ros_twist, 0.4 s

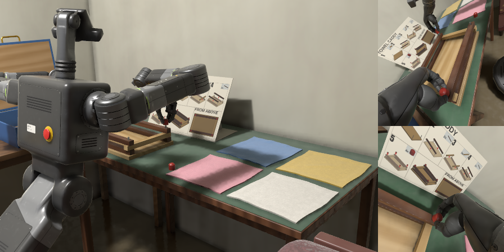R 534 26 876, 0 0 -100, 99 -17 0, 15, tips 16 32 124, 24 62 125, 7 60 125, -10 43 56, -22 41 51. L 353 361 865, 0 0 -100, -71 71 0, 14, tips 16 -31 124, 25 -60 125, 6 -60 125, -11 -43 56, -22 -41 51. Base. Camera -674 -1133 1349, 73 62 -29, 64 -77 -3

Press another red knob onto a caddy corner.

right_twist: {linear: {x: -0.001, y: 0.000, z: 0.001}, angular: {x: 0.00, y: 0.00, z: 0.00}}
right_gripper: {position: 0.000}
right_thumb: {thumb_x: 0.000, thumb_y: 0.000, thumb_z: 0.000}
right_index: {index_x: 0.000, index_y: 0.000, index_z: 0.000}
right_middle: {middle_x: 0.000, middle_y: 0.000, middle_z: 0.000}
right_ring: {ring_x: 0.000, ring_y: 0.000, ring_z: 0.000}
right_little: {little_x: 0.000, little_y: 0.000, little_z: 0.000}
left_twist: {linear: {x: -0.002, y: -0.003, z: -0.030}, angular: {x: 0.00, y: 0.00, z: 0.00}}
left_gripper: {position: 0.000}
left_thumb: {thumb_x: -0.003, thumb_y: -0.001, thumb_z: 0.000}
left_index: {index_x: 0.000, index_y: -0.002, index_z: 0.002}
left_middle: {middle_x: 0.000, middle_y: 0.000, middle_z: 0.000}
left_ring: {ring_x: 0.000, ring_y: 0.000, ring_z: 0.000}
left_little: {little_x: 0.000, little_y: 0.000, little_z: 0.000}
cmd_vel: {linear: {x: 0.000, y: 0.000}, angular: {z: 0.000}}
